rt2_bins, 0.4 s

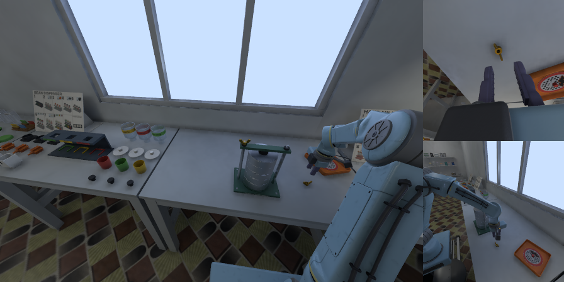R 515 -206 101, 0 1 -100, 100 -2 -1, 30. Camera 26 195 601, 79 10 -60, 12 -99 0

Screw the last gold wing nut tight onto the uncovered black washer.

0 125 120 90 128 128 128 149
